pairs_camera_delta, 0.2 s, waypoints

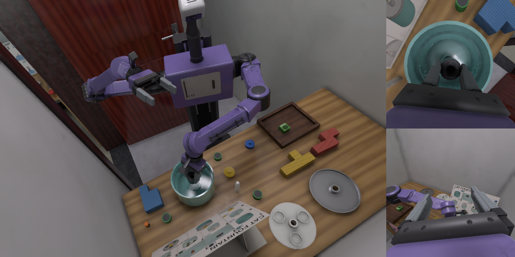R -104 -115 738, 75 55 -36, -64 47 -61, 94. L -5 212 952, -6 77 64, -78 -44 46, 45. Base. Camera 983, -14 -60 -79

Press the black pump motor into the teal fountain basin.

R: position x=+1 y=+0 z=+0 | L: position x=+7 y=+30 z=+40 rotation rx=-0.5 ry=+0.3 rz=+0.0 grip=-9
